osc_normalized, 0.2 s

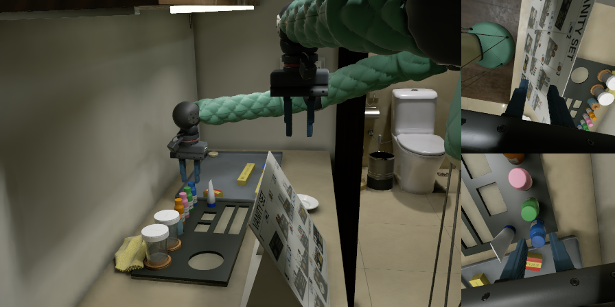R 826 -418 108, 1 0 -100, 95 -30 1, 33. L 568 54 381, 0 0 -100, 97 -24 -1, 30. Base. Camera 740 921 620, -3 -95 -31, -100 5 -4

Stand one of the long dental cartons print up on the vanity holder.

[0.020, 0.100, 0.141, 0.001, -0.001, 0.120, 0.30, -0.002, -0.001, 0.001, 0.000, 0.000, 0.000, 0.46, 0.000, 0.000, 0.000]
